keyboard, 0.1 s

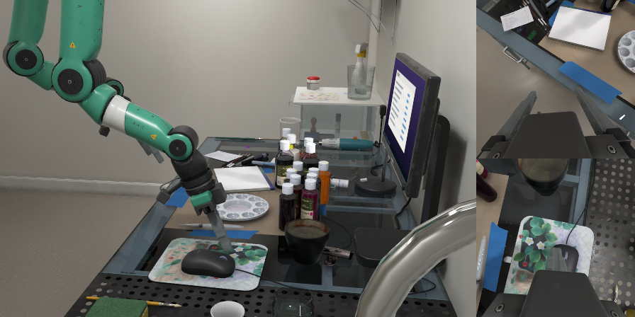R -29 507 949, 36 93 -3, -8 0 -100, 0. L -260 457 1433, 41 88 25, 52 0 -85, 80. Base. Camera 557, 0 31 95, 100 1 0

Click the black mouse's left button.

R> f2
